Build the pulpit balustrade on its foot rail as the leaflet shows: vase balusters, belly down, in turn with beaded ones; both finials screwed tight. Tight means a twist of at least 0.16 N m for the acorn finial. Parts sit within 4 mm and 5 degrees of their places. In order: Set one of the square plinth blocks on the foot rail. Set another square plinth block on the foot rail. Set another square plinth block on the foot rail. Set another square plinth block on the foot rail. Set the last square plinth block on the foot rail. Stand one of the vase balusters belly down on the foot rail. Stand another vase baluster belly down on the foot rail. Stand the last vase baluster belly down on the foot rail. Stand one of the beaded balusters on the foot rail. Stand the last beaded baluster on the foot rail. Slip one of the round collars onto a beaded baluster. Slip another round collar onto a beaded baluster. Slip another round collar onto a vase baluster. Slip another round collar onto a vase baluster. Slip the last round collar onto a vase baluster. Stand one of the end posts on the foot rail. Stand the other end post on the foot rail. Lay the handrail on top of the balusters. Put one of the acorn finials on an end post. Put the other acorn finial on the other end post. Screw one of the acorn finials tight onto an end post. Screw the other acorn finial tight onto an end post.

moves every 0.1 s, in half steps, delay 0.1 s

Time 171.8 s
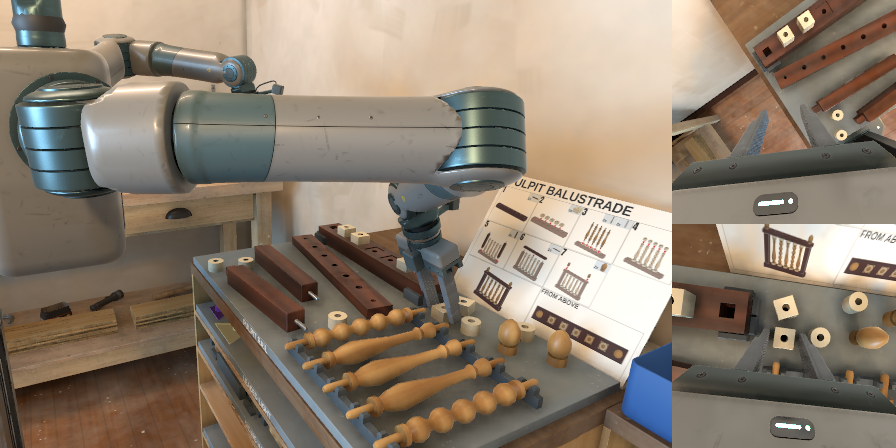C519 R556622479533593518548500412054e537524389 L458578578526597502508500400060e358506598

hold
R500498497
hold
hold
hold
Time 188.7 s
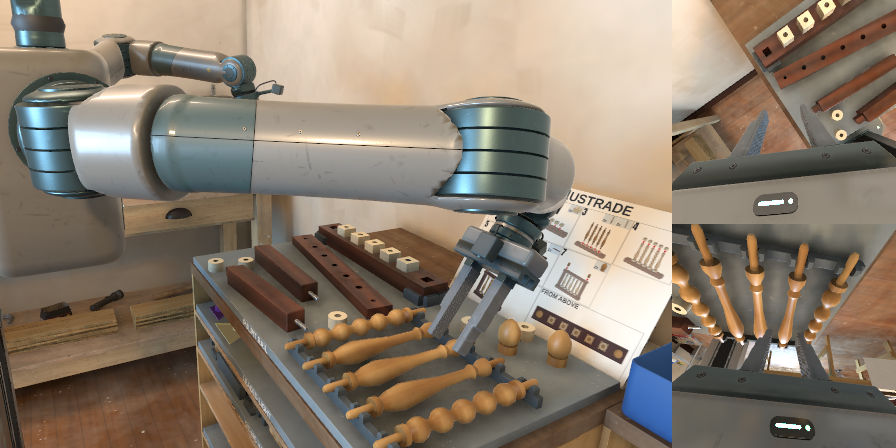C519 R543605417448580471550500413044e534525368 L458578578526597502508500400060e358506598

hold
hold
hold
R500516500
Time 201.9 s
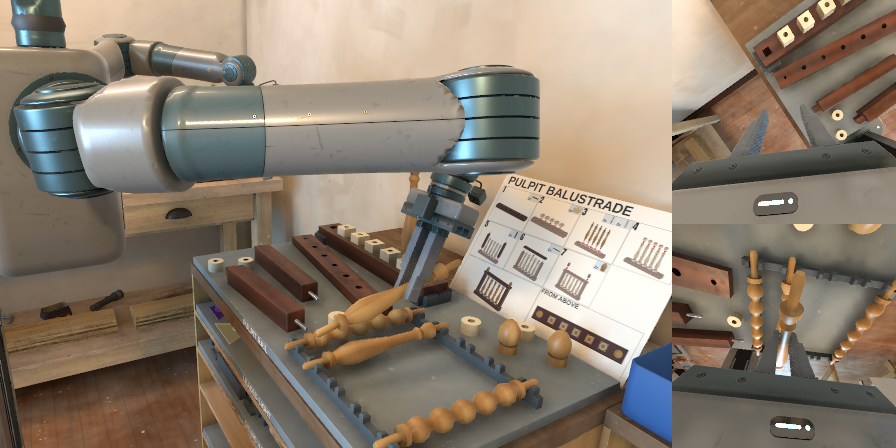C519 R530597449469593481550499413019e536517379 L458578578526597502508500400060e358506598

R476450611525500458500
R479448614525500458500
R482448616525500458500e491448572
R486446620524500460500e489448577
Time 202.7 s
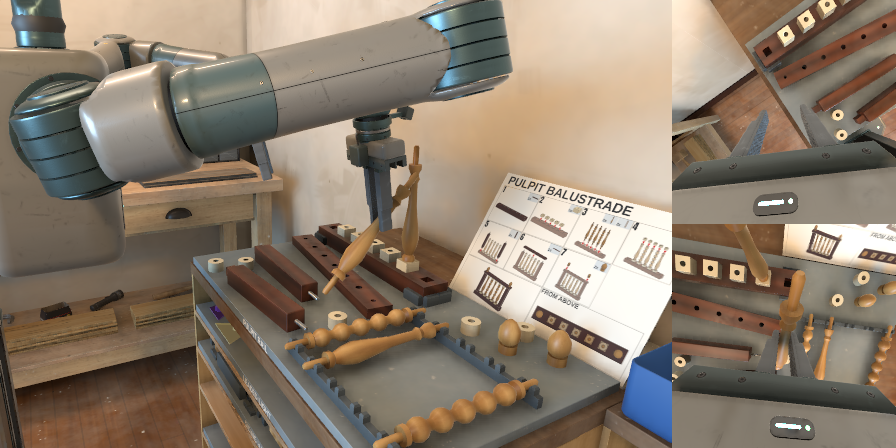C519 R524580490517598509549499413019e532500402 L457578578526597502508500400060e358506598

R510440630525500458500
R514440631524500457500
R517440633524500457500e460476605
R517440631524500457500e455480604
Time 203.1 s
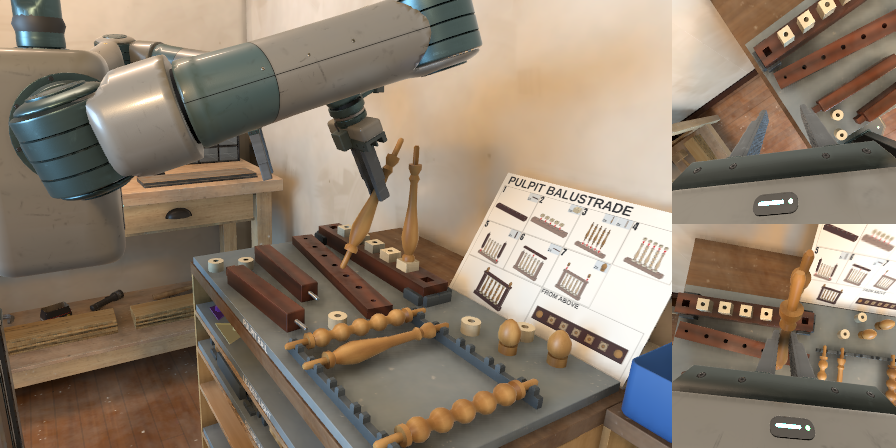C519 R525571512541589523550499413019e527494419 L457578578526597502508500400060e358506598

R517442631525500458500e452486601
R516448625524500460500
R514470607520500464500
R510498580516498472500
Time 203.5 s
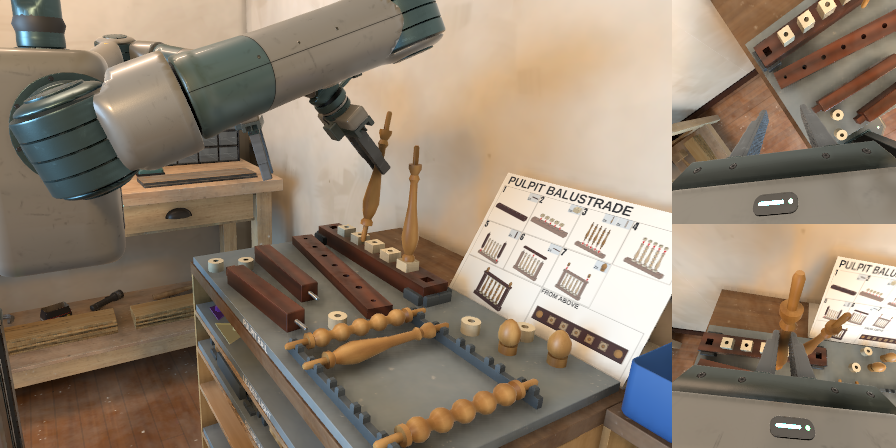C519 R527561536560572534549500413019e519491437 L457578578526597502508500400060e358506598

R508526549511498481500
R506538524
R503532505
hold
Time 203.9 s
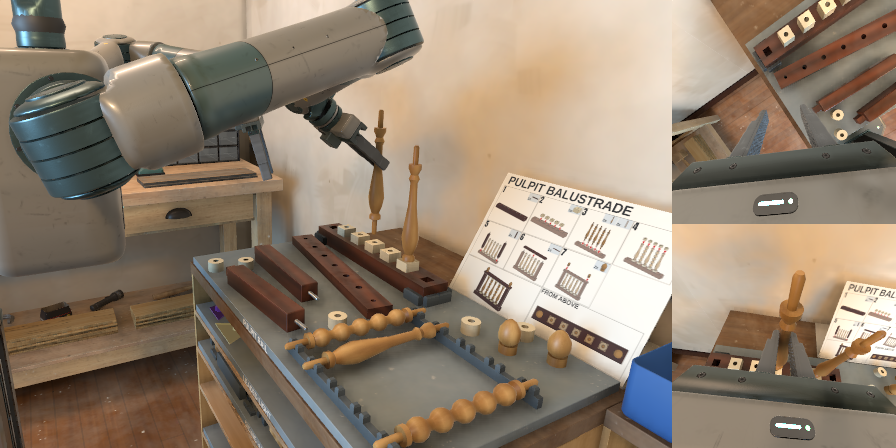C519 R528563548569561539550500413019e515495447 L457578578526597502508500400060e358506598

hold
hold
hold
hold
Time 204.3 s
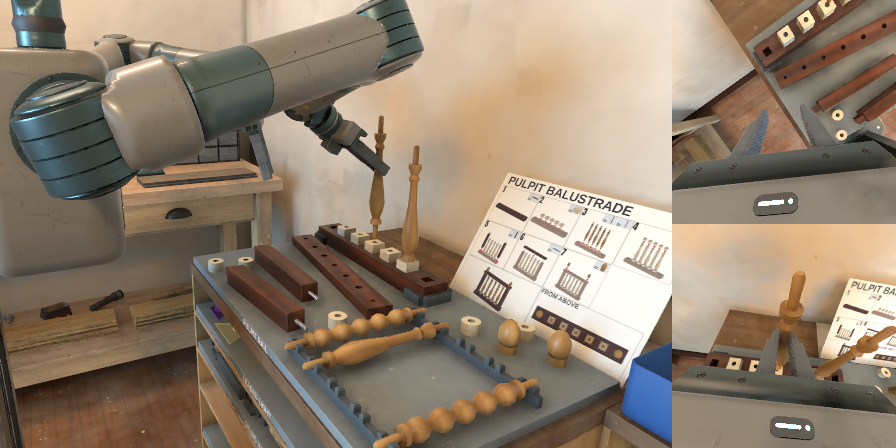C519 R529566548569561540550500414019e515497447 L457578578526597502508500400060e358506598

R500498497
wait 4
R500502494501500498500
R501508496
R501518496
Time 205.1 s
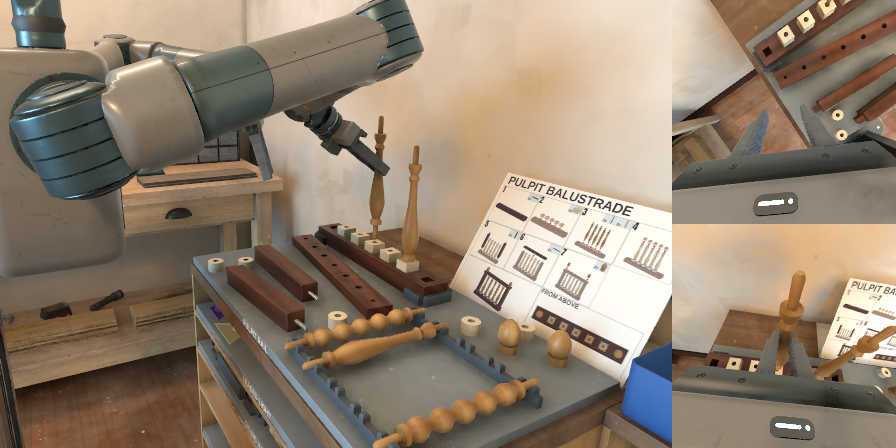C519 R529566548569560540550500413019e515497447 L457578578526597502508500400060e358506598

R500528497e499518510
R498538496e500522513
R498542496
R498542496
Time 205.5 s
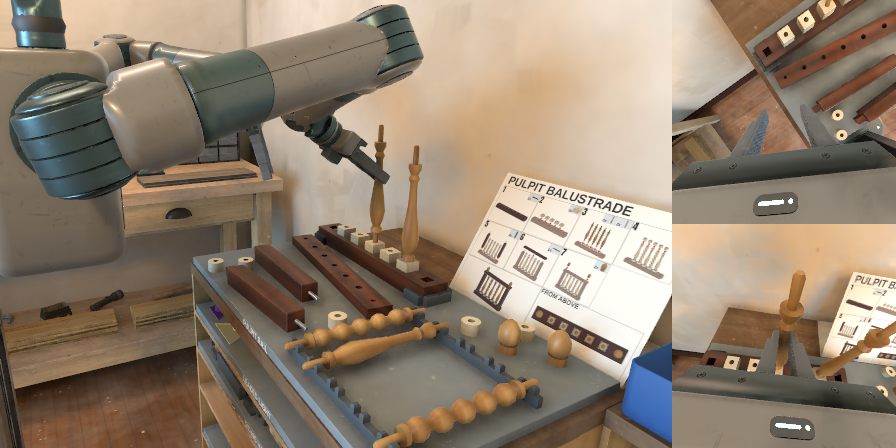C519 R529571548569560540550500413019e515500448 L458578578526597502508500400060e358506598

R498538496
R500524497
hold
hold
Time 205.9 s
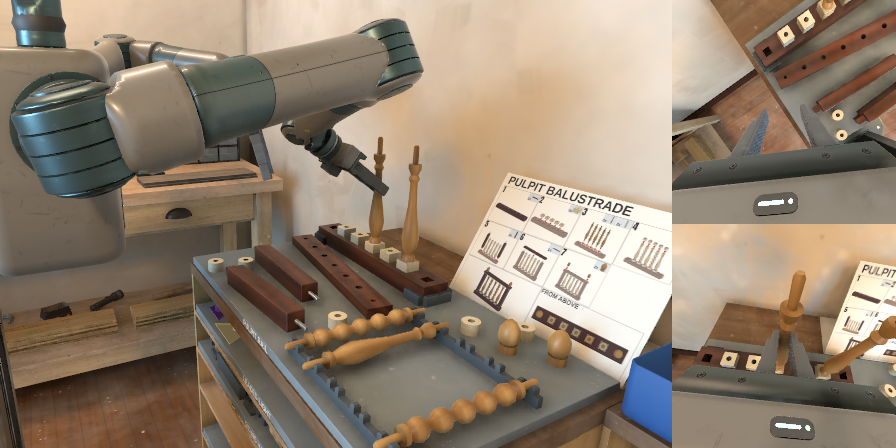C519 R529577548569560540550500413019e516504449 L458578578526597502508500400060e358505598

R498500496
hold
R500500497499500502518
hold
hold
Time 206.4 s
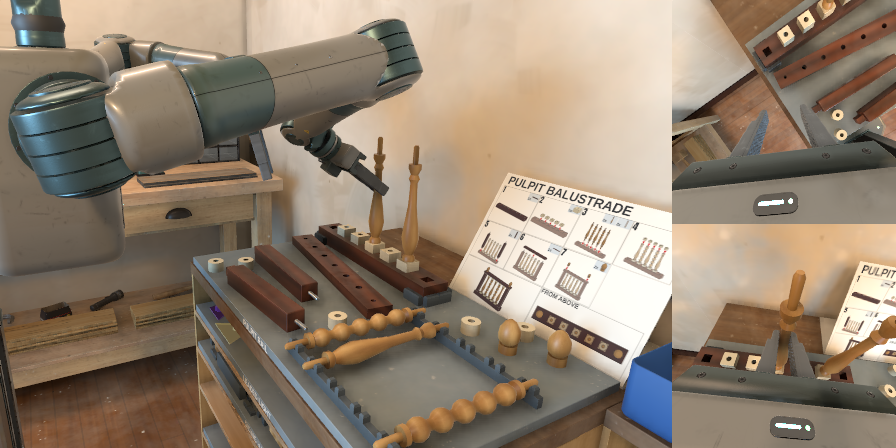C519 R529577548569560540550500413019e516504450 L457578578526597502508500400060e358505598

hold
R495494493 L496496499
R477488483 L487488510500496500500
R455480469 L473478522500492500500
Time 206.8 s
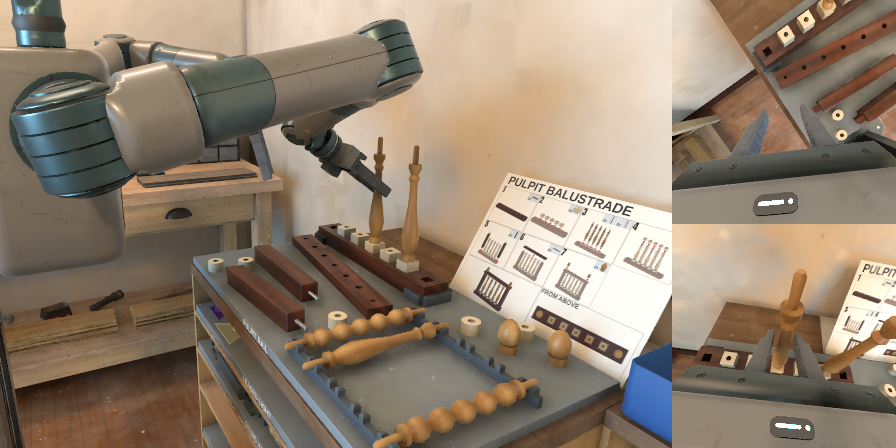C519 R529578548569561540550500413037e516504449 L457578578526597502508500400060e358505598

R432474450499500504500e497470492 L455466540500488500500
R424474429495502509500e501464480 L439456556500484500500
R438488407487502521500e519470453 L430452563500482500500
R461508389481500534509e537480424 L431452565500482500500
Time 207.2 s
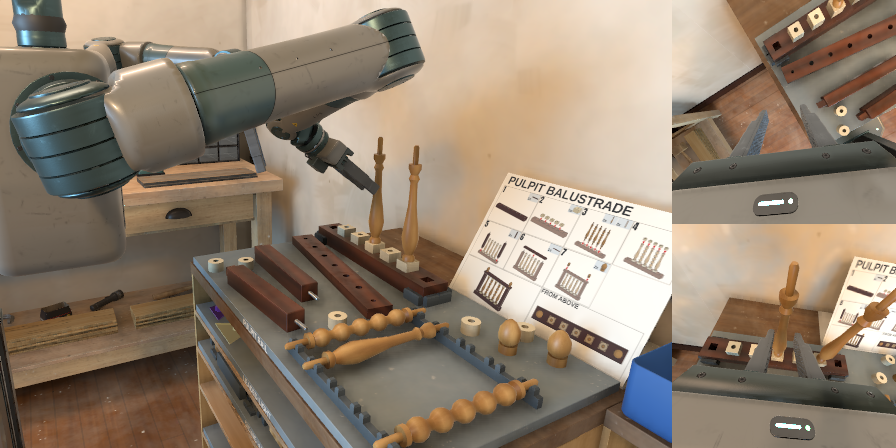C519 R520574541568562539550500413037e516500447 L451573585526597503514500401060e350508597

R492528374474500546500 L442468555500486503500
R510540363469500555500 L456486542500488503500
R516548358468502559500 L472506526
R518548357466502561500 L483518514502494501500
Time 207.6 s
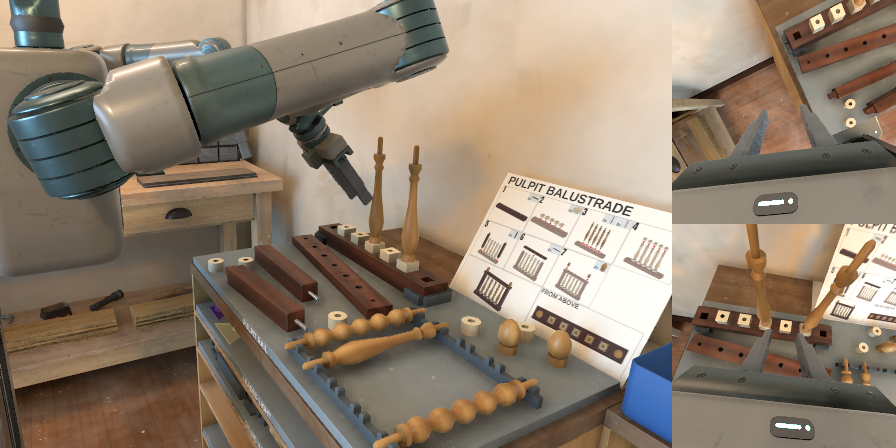C519 R516578521552581529550499414046e524497432 L440567595526597505523499403060e339513596

R516546358466500561500e542536381 L489518506
R515544357466500561500e534540387
R515542357466500561500e528546397
R515540357466500561500e523554406
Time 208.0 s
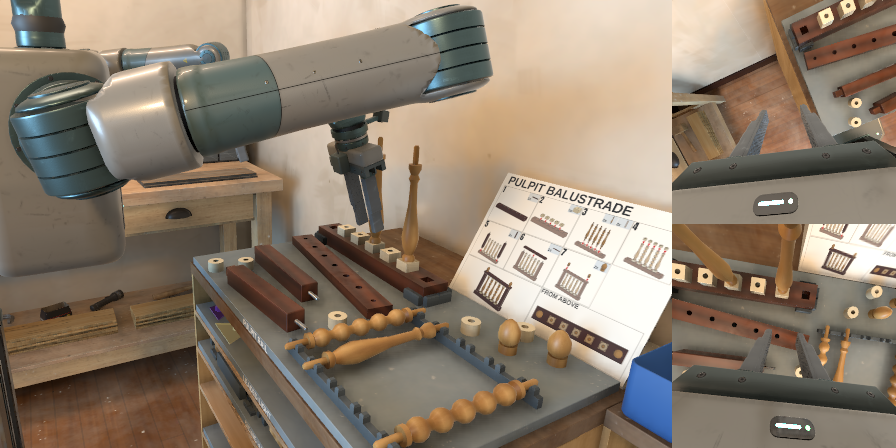C519 R519586497520597511550499413046e532503410 L438570597525597506526499403060e337515595

R515538357466500561500e518560418
R515538357468502559500e513560430
R515536357468502559500e509556444
R515536360468500559500e507562456
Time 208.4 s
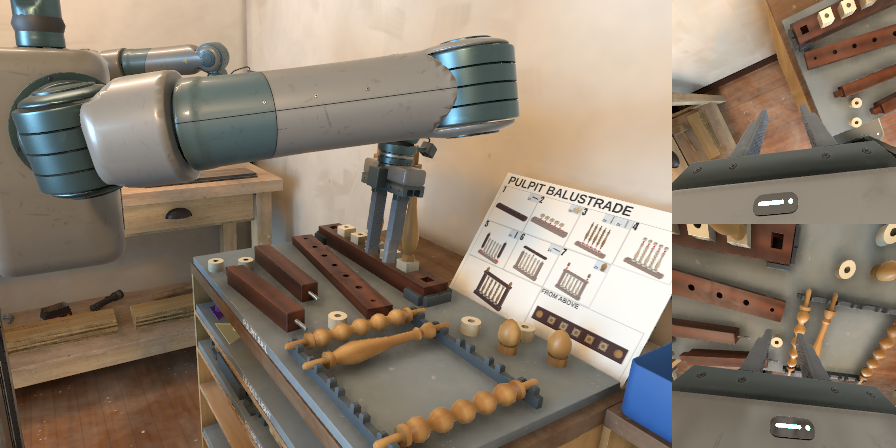C519 R523593472485598491550500414046e536512394 L438570597525597506526500403060e337515595

R516542371470500553500e505564470
R513552390474500546500
R510558421481500531500
R504554453487500518500
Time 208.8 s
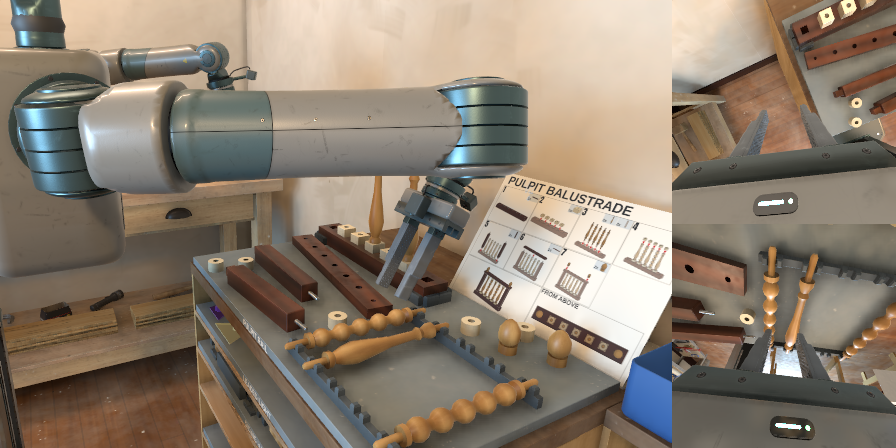C519 R526600450455585474550500413046e537523387 L438570597525597506526500403060e337515595

R500536479
R499518492
hold
hold
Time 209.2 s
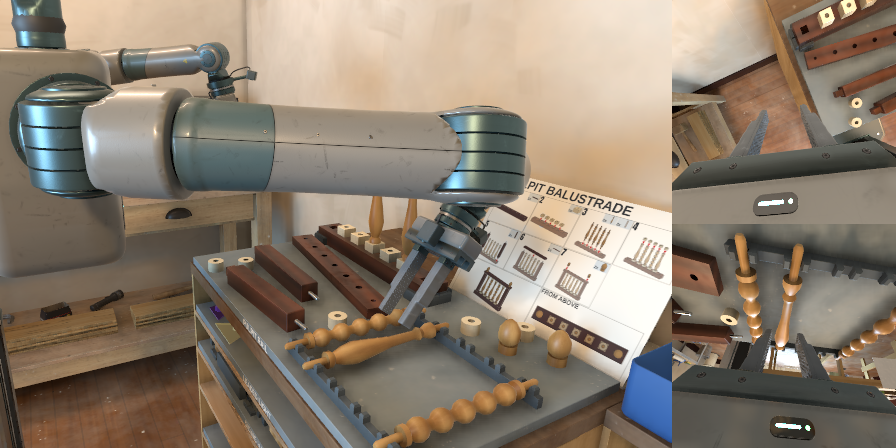C519 R526608445448580470550500413046e537529387 L438570597525597506526500403060e337515595

hold
R498516499
R498534499
R498552499
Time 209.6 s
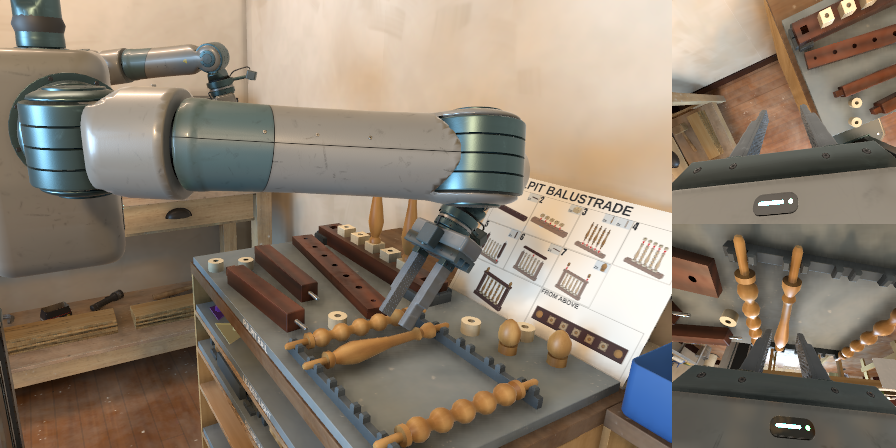C519 R527609445448580470550499413046e537529387 L438570597525597506526500403060e337515595

R500558497
R500554497
R500546497
R498530499
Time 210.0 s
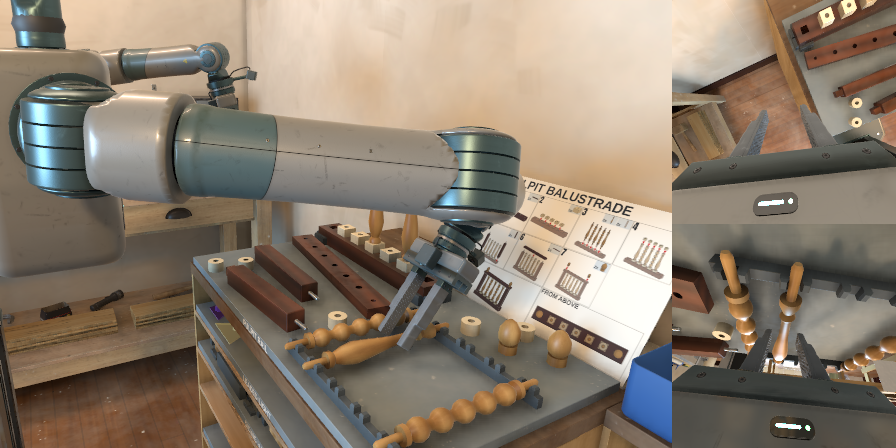C519 R527619445448580469550499413046e537535389 L438570597525597506526500403060e337515595

hold
hold
R500498497500498500462
R500498497
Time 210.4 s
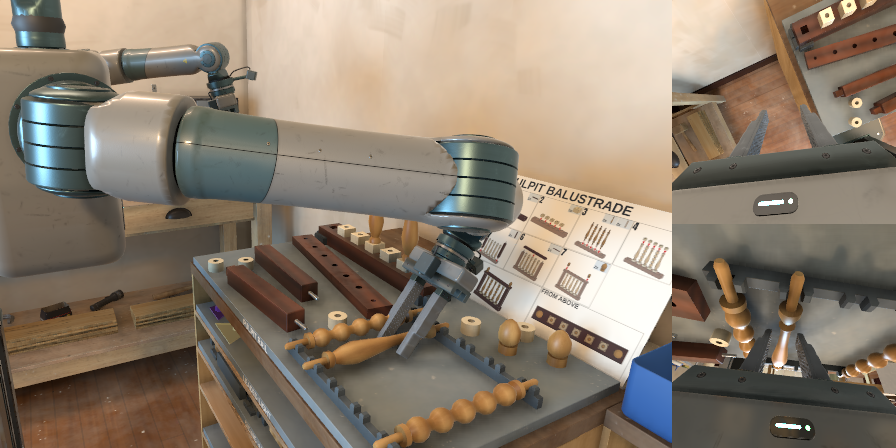C519 R527622445448580469550499413046e536537390 L438570597525597506526500403060e337515595

hold
hold
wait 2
R498474499
R497446500501500498500
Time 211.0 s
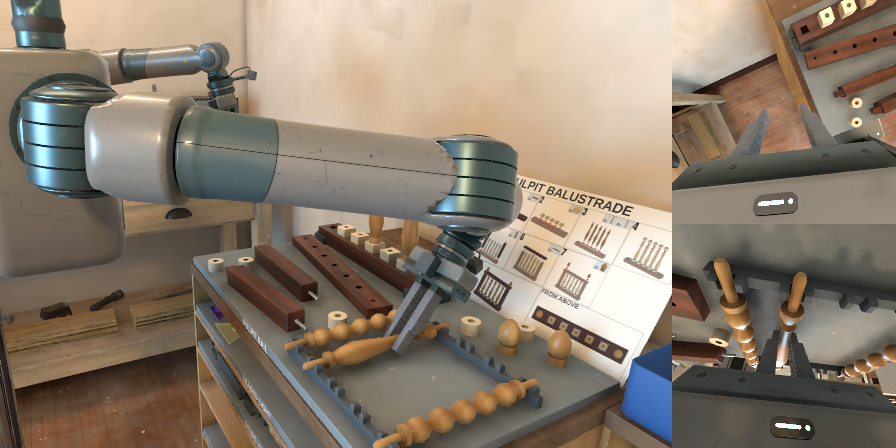C519 R527622445448580469550499414018e536537390 L438570597525597506526500403060e337515595

R495412512504500495500
R489394528508500491500e501434496 Le504498501
R481394555513498485500e501428511
R475406578520496477500
